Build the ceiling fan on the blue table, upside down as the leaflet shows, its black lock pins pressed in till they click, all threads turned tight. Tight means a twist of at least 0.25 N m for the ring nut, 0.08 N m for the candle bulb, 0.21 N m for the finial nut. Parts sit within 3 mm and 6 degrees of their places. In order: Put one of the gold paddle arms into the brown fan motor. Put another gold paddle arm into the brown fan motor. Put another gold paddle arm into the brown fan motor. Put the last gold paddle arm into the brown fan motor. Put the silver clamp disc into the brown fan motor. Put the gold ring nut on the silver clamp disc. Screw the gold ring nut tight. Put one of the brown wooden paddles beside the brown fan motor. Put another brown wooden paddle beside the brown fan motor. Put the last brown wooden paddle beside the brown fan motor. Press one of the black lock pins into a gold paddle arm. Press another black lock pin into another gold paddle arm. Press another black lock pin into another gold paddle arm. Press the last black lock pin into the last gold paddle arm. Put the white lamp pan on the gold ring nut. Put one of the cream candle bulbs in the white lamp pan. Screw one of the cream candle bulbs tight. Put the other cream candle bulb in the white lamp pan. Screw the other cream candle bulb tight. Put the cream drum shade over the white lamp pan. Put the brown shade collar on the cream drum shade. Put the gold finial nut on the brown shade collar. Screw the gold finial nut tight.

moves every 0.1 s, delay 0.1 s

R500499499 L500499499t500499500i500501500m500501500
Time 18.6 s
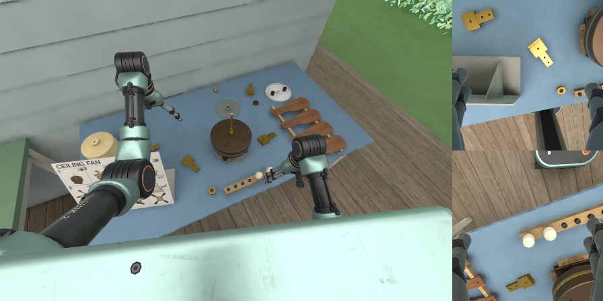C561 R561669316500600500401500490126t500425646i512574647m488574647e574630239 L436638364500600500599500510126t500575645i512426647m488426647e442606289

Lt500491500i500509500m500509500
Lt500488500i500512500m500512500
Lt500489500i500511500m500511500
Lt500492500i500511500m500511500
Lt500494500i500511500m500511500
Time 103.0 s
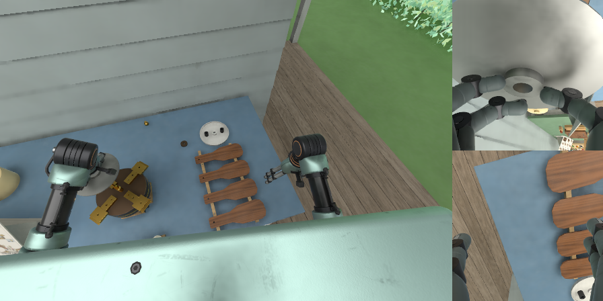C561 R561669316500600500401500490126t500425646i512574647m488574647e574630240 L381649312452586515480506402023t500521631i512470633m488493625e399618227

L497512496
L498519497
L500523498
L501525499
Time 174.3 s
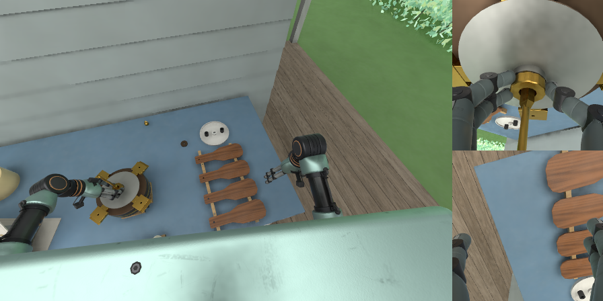C560 R561669316500600500401500490126t500425646i512574647m488574647e575630240 L382689311529591529420507559033t500527645i512479646m488476646e387608223

hold
hold
L501499499500500500500
hold
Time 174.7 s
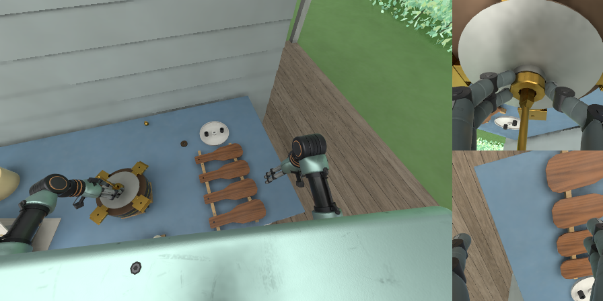C560 R561669316500600500401500490126t500425646i512574647m488574647e575630240 L381689311528591529419507558033t500526645i512479646m488476646e387608223

hold
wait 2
L502498500501502500500t500489497i500507498m500510497
L504498501t500499500i500501500m500501500
Lt500501500i500499500m500499500
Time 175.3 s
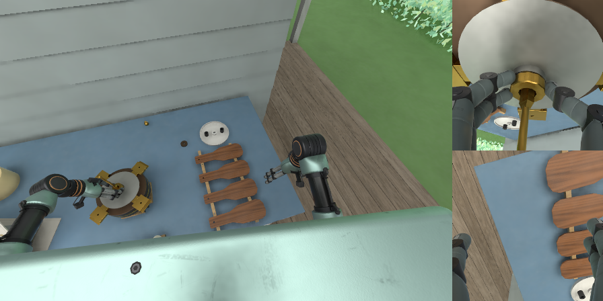C560 R561669316500600500401500490126t500425646i512574647m488574647e575630240 L382689311528591529419506559033t500527645i512478646m488475647e387608223

L504498500501497499500t500502500i500497500m500497500
L504498500501483500500t500503500i500496500m500496500
L504499500500470500500t500506500i500490500m500492500
L504499498500465500500t500507500i500491500
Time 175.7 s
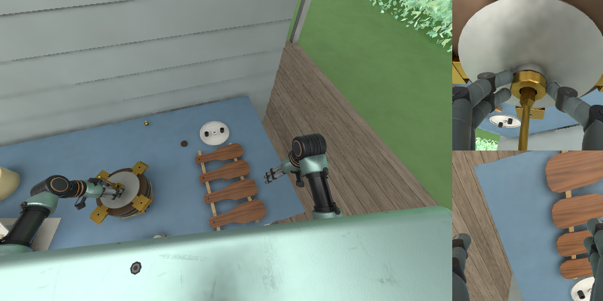C561 R561669316500600500401500490126t500425646i512574647m488574647e575630240 L382689311523591534410506544041t500531645i512475646m488472647e387607218

L503499498500464500500t500503500
L503499499500462500500
L502499500500464500500
L502499500501478500500
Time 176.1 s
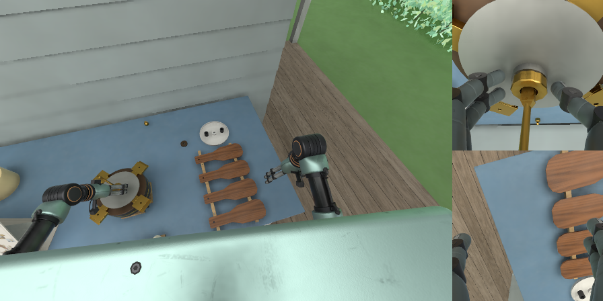C560 R561669316500600500401500490126t500425646i512574647m488574647e574630240 L383689312502591541401506491052t500535645i512467646m488466647e391609213

L501499500501492500500
hold
hold
L501498498500501500500t500496500i500504500m500504500
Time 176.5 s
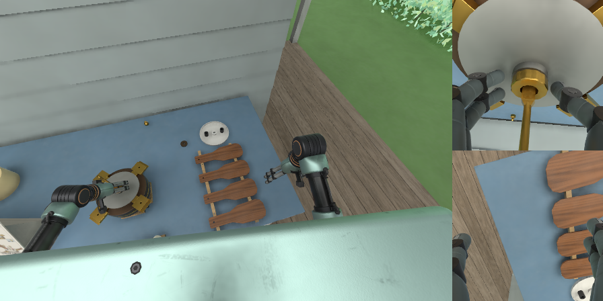C560 R561669316500600500401500490126t500425646i512574647m488574647e574630240 L383689312497591541403507478052t500535645i512467646m488466647e392610212

Lt500489500i500510500m500511500
L501499499500502500500t500492499i500506499m500507499
Lt500498500i500502500m500502500
L501499500500501500500t500496499i500502500m500503499
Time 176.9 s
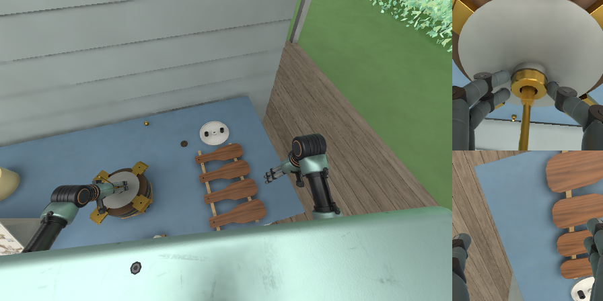C560 R561669316500600500401500490126t500425646i512574647m488574647e574630240 L383689311497591541402506480038t500529645i512474646m488474646e391610213

L501499499500502500500t500483495i500511497m500512497
L501499499500506500500t500471489i500521494m500522493
L501498499500510500500t500467485i500523492m500525491
L501498499500513500500t500470487i500520493m500523492
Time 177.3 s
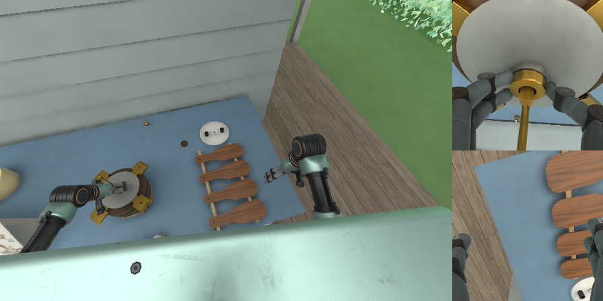C560 R561669316500600500401500490126t500425646i512574647m488574647e575630240 L383689311500591541401506486033t500526645i512477645m488476646e390609213

L501498499500513500500t500471488
L502498498500514500500t500473490i500519494m500521493
L502499498500515500500t500475490i500519494
L502499498500515500500t500475491i500518494m500520493
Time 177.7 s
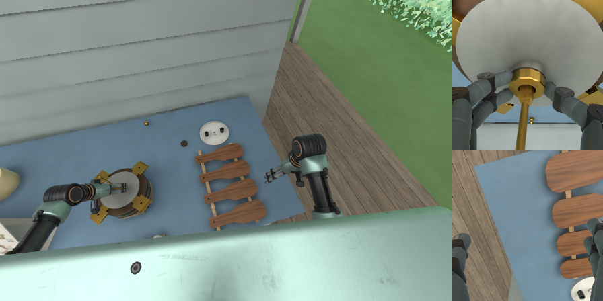C561 R561669316500600500401500490126t500425646i512574647m488574647e575630240 L382689311508591540400507504033t500526644i512476646m488476646e388607214

L502499499500515500500t500476491i500517494m500519493
L502499500500514500500t500477492i500516495m500519494
L502499501500514500500i500515495
L502499501500515501500t500478492m500518494
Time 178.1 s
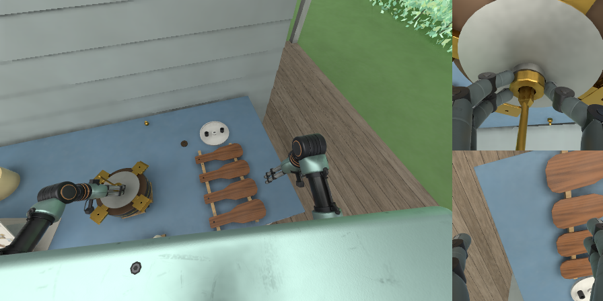C560 R561669316500600500401500490126t500425646i512574647m488574647e575630241 L382689311515591538403507522033t500526645i512477646m488476646e387607217

L502499500501515501500i500514495
L502499500501514500500
L503499501500514500500
L503499501500515500500t500479493i500512497
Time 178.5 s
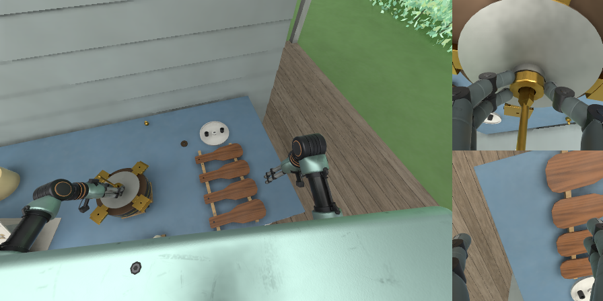C560 R561669316500600500401500490126t500425646i512574647m488574647e575630241 L382689311522591535409507540032t500526644i512478645m488475646e387607220

L503499501501514500500
L503499499500509500500
Li500514495m500517494
hold
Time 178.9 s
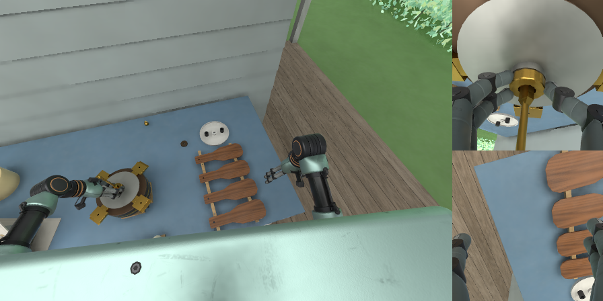C561 R561669316500600500401500490126t500425646i512574647m488574647e575630240 L382689311527591531416507553032t500526645i512477646m488477646e386607221

Lt500480494i500513496m500516495
Lt500485495i500510497m500512496
Lt500495499i500503499m500504499
L503500499500500500500t500501500i500499500m500499500
L503500499500499500500t500502500i500498500m500498500
L502499498500496500500t500502500i500497500m500496500
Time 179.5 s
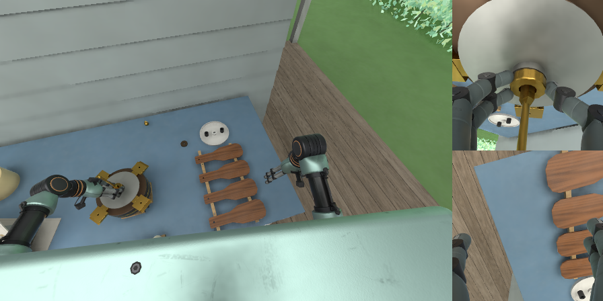C560 R561669316500600500401500490126t500425646i512574647m488574647e575630240 L382689311527591531415507553036t500529645i512476646m488476646e387608221

L502499498500484500500t500503500i500496500m500495500
L503500498500471501500t500507500i500492500m500492500
L503499499500464501500t500507500
L504498499500463500500t500503500i500495500
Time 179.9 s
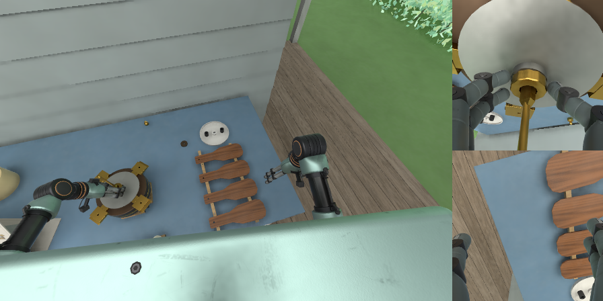C561 R561669316500600500401500490126t500425646i512574647m488574647e575630240 L383689311515591537403506525047t500534645i512470646m488469646e388607215

L503498499501463500500m500498500
L503499501501465500500
L502499500500478500500
L501499500500491500500
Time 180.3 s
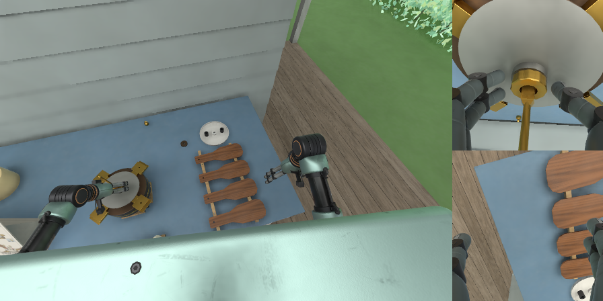C560 R561669316500600500401500490126t500425646i512574647m488574647e574630240 L383689312495591541404507474052t500536645i512467646m488467646e392611213

hold
hold
Lt500496500i500503500m500504500
L501499499500501500500t500489500i500510500m500510500
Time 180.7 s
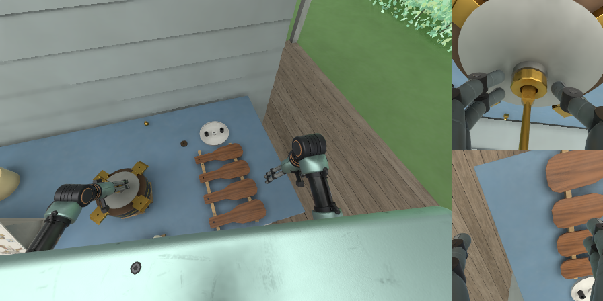C560 R561669316500600500401500490126t500425646i512574647m488574647e574630240 L383689312493591541405506471052t500535645i512467646m488467646e393611212

L501499499500502500500t500492499i500505500m500506499
Lt500499500i500501500m500502500
Lt500499500i500501500m500501500
L501499499500502500500t500486497i500510498m500510498
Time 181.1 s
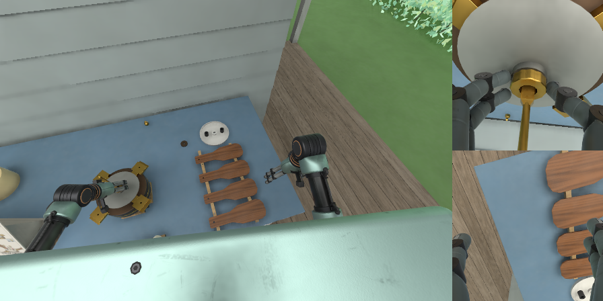C560 R561669316500600500401500490126t500425646i512574647m488574647e575630240 L383689312494591541404506472040t500530645i512472646m488473646e393611213

L501499499500506500500t500473490i500520494m500520494
L501498499500511500500t500467485i500524491m500524491
L501498499501513500500t500469487i500521493m500522492
L501498499501513500500m500523492
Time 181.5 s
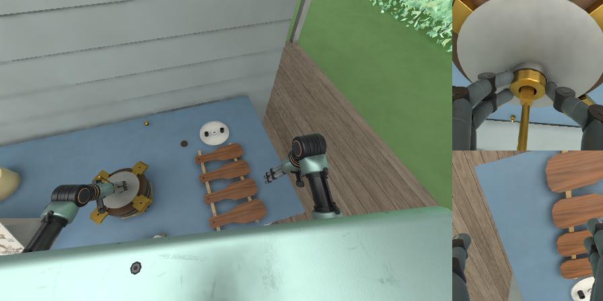C560 R561669316500600500401500490126t500425646i512574647m488574647e575630240 L383689312499591541402506483033t500527644i512477645m488476646e391609213

L501498499500514500500t500471488m500522492
L501499498499514500500t500472489m500520493
L501499497500514500500t500474490i500521493m500518494
L501499497500514500500t500475491i500521493m500516495
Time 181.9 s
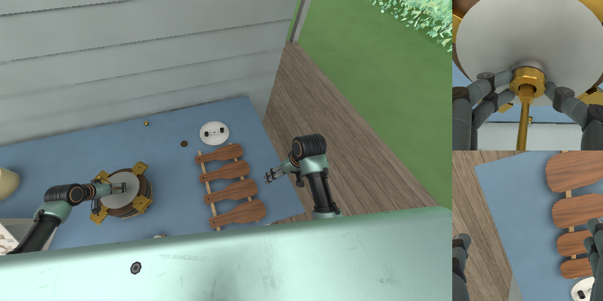C561 R561669316500600500401500490126t500425646i512574647m488574647e575630240 L382689312507591541400507501032t500526644i512476646m488478646e388608214

L501499497500514500500t500476491i500520493m500515495
L501499497500514501500t500477492i500519494
L501500497500515501500t500478492m500514495
L501500497499515501500t500478493i500518494m500513496
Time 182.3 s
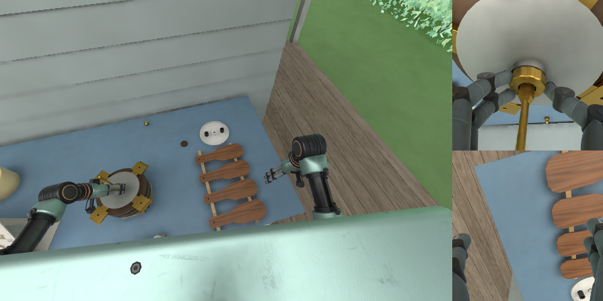C561 R561669316500600500401500490126t500425646i512574647m488574647e575630240 L382689312514591540402507520032t500526644i512476646m488479646e387607216

L501500497499514500500t500479493m500512496
L501501498500514500500
L501501497500515501500i500517494m500509498
L501501497499514501500t500479493m500508498
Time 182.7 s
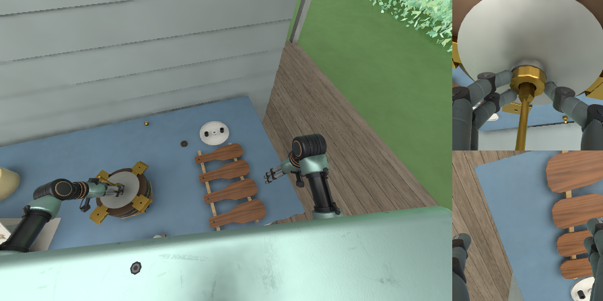C560 R561669316500600500401500490126t500425646i512574647m488574647e575630240 L382689312522591536408507538031t500526645i512476646m488481645e386607219

L501501496499509501500t500480493i500517494m500506498
Lt500482494i500517494m500505499
Lt500483494m500503499
Lt500483495i500516495
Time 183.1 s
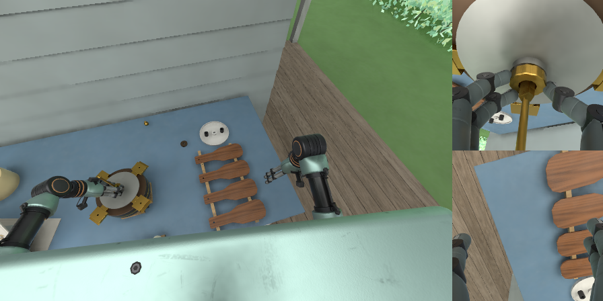C561 R561669316500600500401500490126t500425646i512574647m488574647e575630240 L382688312525591534412507547031t500526645i512475646m488482644e386607220

L501501495499502501500t500484495m500502500
L500501495499507501500
L500501495499513501500
L500501495499515501500
L499502494499514500500
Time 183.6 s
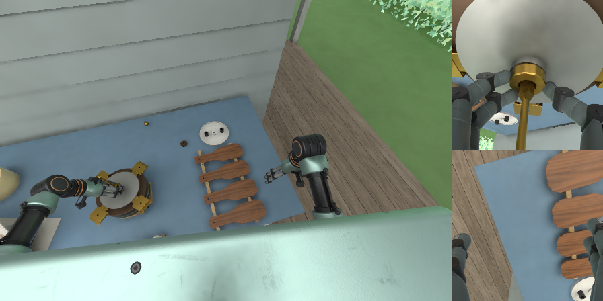C561 R561669316500600500401500490126t500425646i512574647m488574647e574630239 L382688312528591531417506556030t500526645i512474647m488483645e386608222

L499502493499510500500t500486496m500499500
Li500516494
Li500515495
Lt500484495m500501500
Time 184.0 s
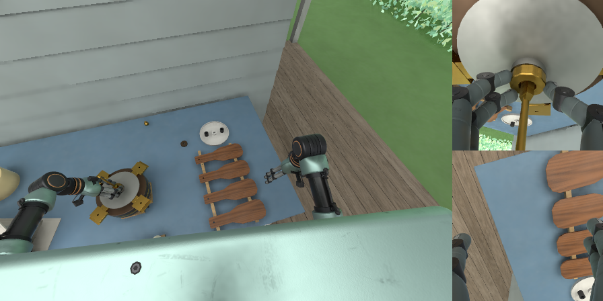C561 R561669316500600500401500490126t500425646i512574647m488574647e574630240 L382688312532591528424507564031t500526645i512475646m488482644e386608224

L501499499500500500500t500483495i500516495m500502501
hold
Lm500502500
hold
L501499499500500500500
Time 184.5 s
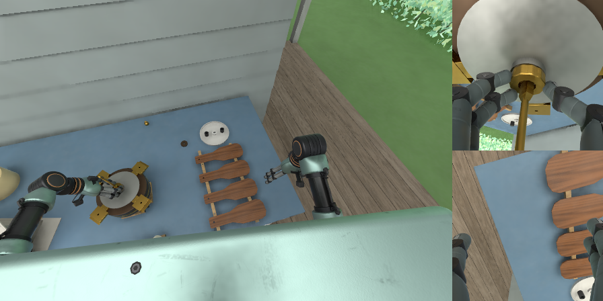C560 R561669316500600500401500490126t500425646i512574647m488574647e575630240 L382688312532590529423507564031t500526645i512475647m488481645e387608225

hold
hold
hold
Lt500485495i500516494
L502500498500500501500t500493498i500508498m500501500
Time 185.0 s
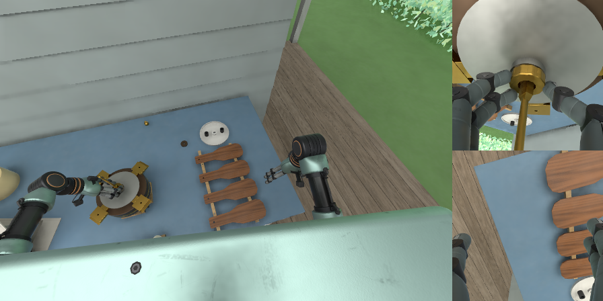C560 R561669316500600500401500490126t500425646i512574647m488574647e575630240 L382688312532590529423507564031t500526645i512475647m488481645e387608225

L502501496499499502500t500501500i500500501m500499500
L501501496499498502500t500501500i500498500m500498500
L501500497499497501500t500502500i500497500m500496501
L501498497t500502500i500496500m500494501
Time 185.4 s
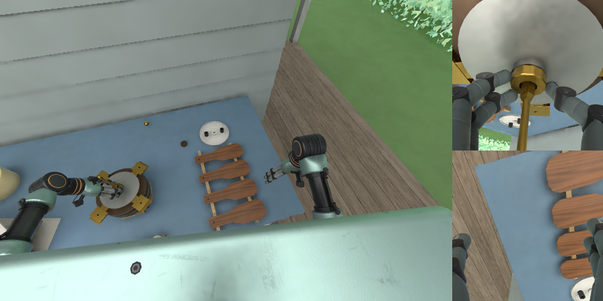C561 R561669316500600500401500490126t500425646i512574647m488574647e574630240 L382688312530591528421507561036t500529645i512473647m488481644e386608223

L500495497t500507500i500493500m500486502
L496485495t500507500
L492474492t500505500
L486463489500500502500t500501500m500496500
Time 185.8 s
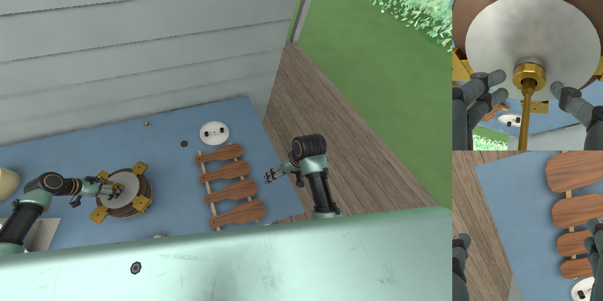C561 R561669316500600500401500490126t500425646i512574647m488574647e575630240 L380683310530591528421507561052t500536645i512467647m488468646e382602220

L481457488498501505500t500499500
L471456494494503511500
L462458504493501517500
L462464520498491518500
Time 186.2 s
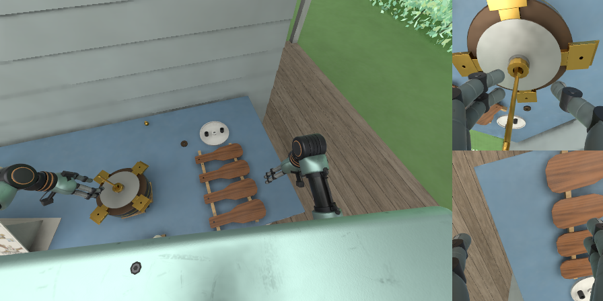C560 R561669316500600500401500490126t500425646i512574647m488574647e575630241 L367665308515597522422498562052t500535646i512466647m488466646e369581221

L469471534505480516500
L487477543511471510500
L508484545514467502500
L533493538511469496500
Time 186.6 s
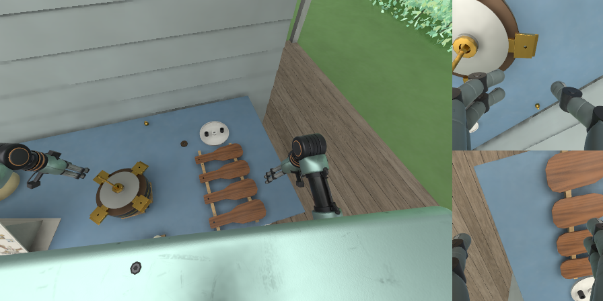C560 R561669316500600500401500490126t500425646i512574647m488574647e575630240 L360655325491594534406481527052t500535646i512466647m488466646e373590227

L552500529506473491500
L561505517501478489500
L564509507496481488500
L561514495492483489500
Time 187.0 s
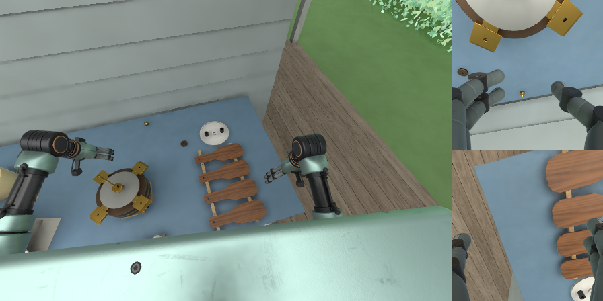C561 R561669316500600500401500490126t500425646i512574647m488574647e574630240 L384657334493594533400495492052t500535646i512466647m488466646e390612235

L558520486490484489500
L550526476488485491500
L540530468485485492500
L527532461482485495500
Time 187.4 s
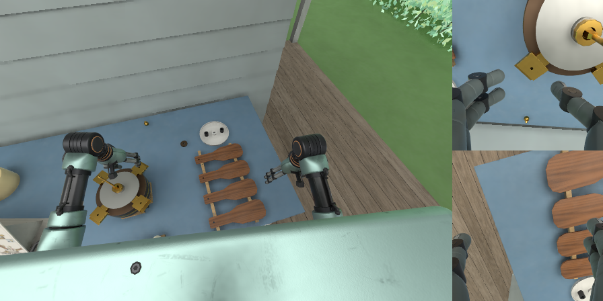C561 R561669316500600500401500490126t500425646i512574647m488574647e574630240 L406668324500599514405505468052t500535646i512466647m488466646e409623237

L513530458481485499500
L502522465485488502500
L497514474489492502500
L497506486494496501500
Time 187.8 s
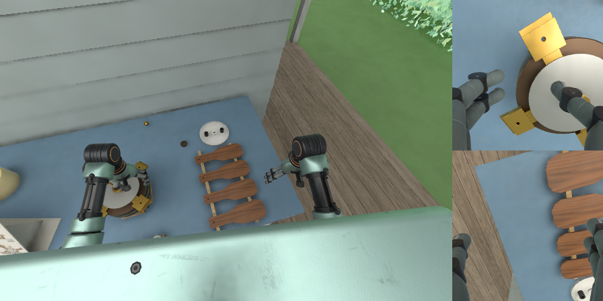C560 R561669316500600500401500490126t500425646i512574647m488574647e574630240 L408679309499600491413495451052t500535646i512466647m488466646e414626235

hold
hold
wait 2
B499499500
B495493498
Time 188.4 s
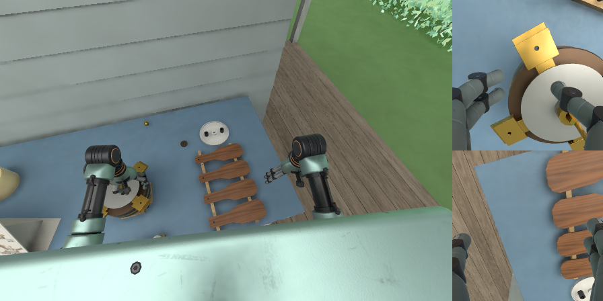C561 R561669316500600500401500490126t500425646i512574647m488574647e574630240 L408679308499599489413494450052t500535646i512466647m488466646e415626234

B486483494
B477471489
B470462485
B465456484
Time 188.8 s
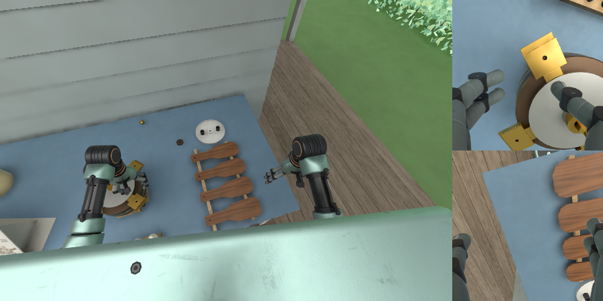C561 R563669315501600499401501490126t500425646i512574647m488574647e581629236 L410680307500599489413494450052t500535646i512466647m488466646e420626232

B465457484
B469462485
L494502502500500500500 B475469488
B484480493
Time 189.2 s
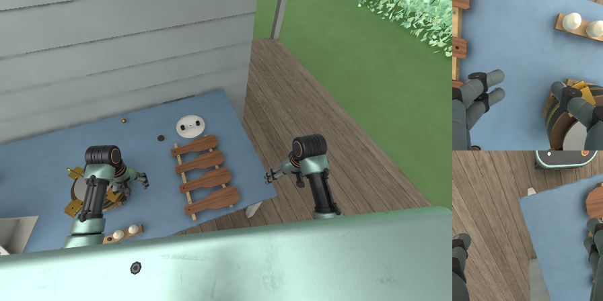C560 R560669317499600500401499490126t500425646i512574647m488574647e573630240 L407678308498599490413493450052t500535646i512466647m488466646e414626235

B494491496
B499490495
B498477489
B496461482
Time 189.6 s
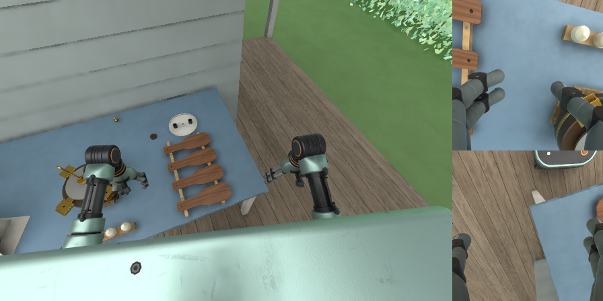C560 R562669316500600500401500490126t500425646i512574647m488574647e578630240 L409680308499599489413494450052t500535646i512466647m488466646e419626236

B494452478
B494451478
B495458481
B497473488
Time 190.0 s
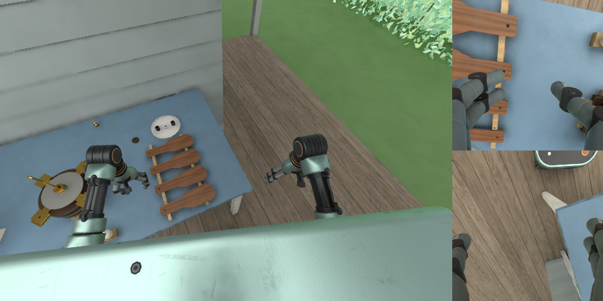C561 R561670316500600500401500490126t500425646i512574647m488574647e575629239 L408679307498599489413493450052t500535646i512466647m488466646e414626234

hold
hold
hold
hold
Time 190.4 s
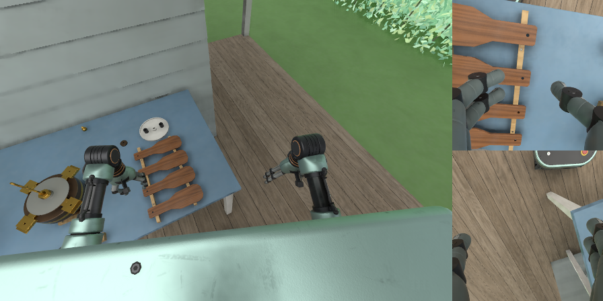C561 R560669316500600500401500490126t500425646i512574647m488574647e574630240 L407680308499599489413494450052t500535646i512466647m488466646e414626235

hold
hold
hold
hold
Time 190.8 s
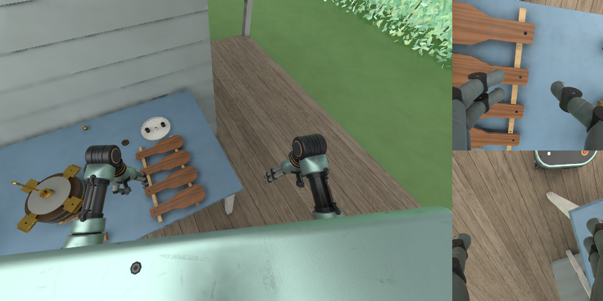C561 R561669316500600500401500490126t500425646i512574647m488574647e573630240 L408679308498599490413493450052t500535646i512466647m488466646e413626235

hold
hold
L502503502501493500500t500506500i500494500m500494500
L505507506501485501500t500509500i500491500m500491500
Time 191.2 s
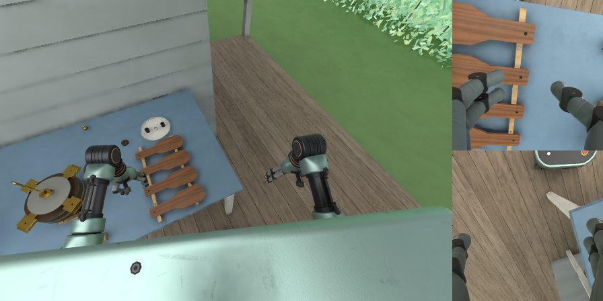C561 R561669316500600500401500490126t500425646i512574647m488574647e575630240 L408679308499599490414494449053t500535646i512466647m488466646e416626235

L506512510501477501500
L506516513502471501500
L507519514503468502500
L507519514503466502500
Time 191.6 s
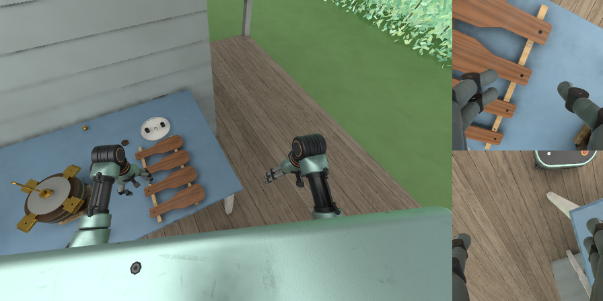C561 R561669316500600500401500490126t500425646i512574647m488574647e574630240 L410686313501600492439494421069t500544646i512458647m488458646e419627239

L508519514503465501500
L508518514502466502500
L509517514502466502500
L509517513503466502500
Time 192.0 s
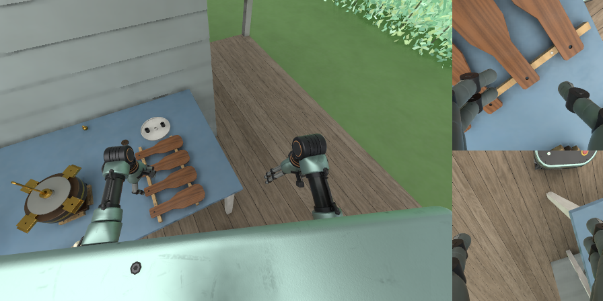C561 R561669316500600500401500490126t500425646i512574647m488574647e574630240 L414695320502600495486495401070t500544645i512458647m488458646e425628245

L508517512503466502500
L508515511502471501500
L506511509502477501500
L505507505502484501500
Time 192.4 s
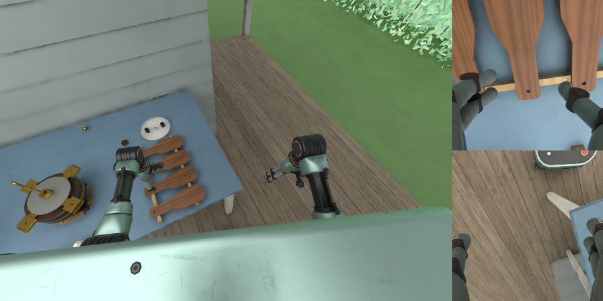C561 R561669316500600500401500490126t500425646i512574647m488574647e574630240 L417702325501600499533498406070t500544645i512458647m488458646e429628249

L502503502501491501500
L501500500
hold
hold
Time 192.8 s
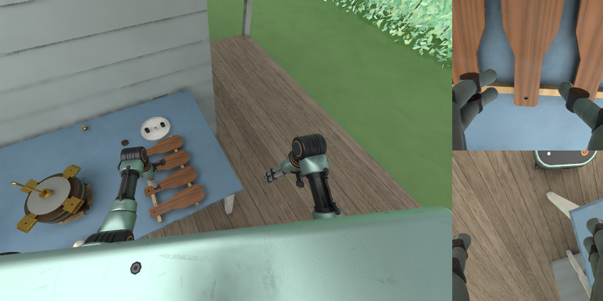C561 R561669316500600500401500490126t500425646i512574647m488574647e574630240 L418704326500600500544500410070t500544645i512458647m488458646e430628250

L501512499
L501526499
L502534499500501500500
L502537500
